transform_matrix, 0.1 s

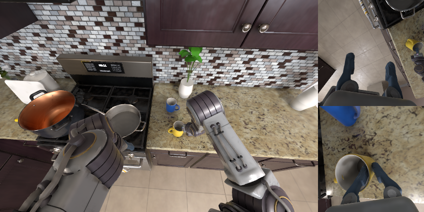R 364 -398 994, 46 -22 -86, -59 -80 -11, 3. L 369 -10 1296, 0 0 -100, 0 -100 0, 72. Base. Camera 216 -48 1683, 45 -39 -80, -65 -76 0
right matrix: 0.660 -0.594 0.460 0.364 -0.564 -0.796 -0.219 -0.398 0.497 -0.115 -0.860 0.994; gripper: 0.003
left matrix: 1.000 0.000 0.000 0.369 0.000 -1.000 0.000 -0.010 0.000 0.000 -1.000 1.296; gripper: 0.072
base: 0.000 0.000 0.000

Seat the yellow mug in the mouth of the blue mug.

right matrix: 0.658 -0.594 0.462 0.366 -0.564 -0.796 -0.219 -0.399 0.498 -0.117 -0.859 1.002; gripper: 0.000
left matrix: 1.000 0.000 0.001 0.369 0.000 -1.000 0.000 -0.010 0.001 0.000 -1.000 1.296
